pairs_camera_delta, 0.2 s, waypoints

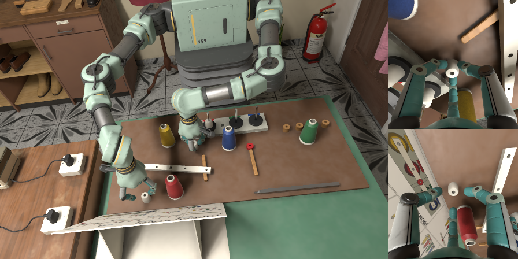R -179 201 906, 11 63 77, 67 -62 41, 50, tips 0 -33 147, 28 16 146, -29 17 147. L -1 58 1059, 11 64 76, -7 77 -63, 25, tips 0 18 147, 19 -11 147, -18 -11 147. Base. Camera 878, -12 -64 -76

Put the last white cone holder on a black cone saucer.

R: position x=+0 y=+0 z=+0 grip=+1 thumb thumb_x=+0 thumb_y=+0 thumb_z=+0 index index_x=+0 index_y=+0 index_z=+0 middle middle_x=+0 middle_y=+0 middle_z=+0 | L: position x=+1 y=-8 z=-9 grip=-17 thumb thumb_x=+0 thumb_y=-8 thumb_z=-4 index index_x=-10 index_y=+6 index_z=-5 middle middle_x=+10 middle_y=+6 middle_z=-5
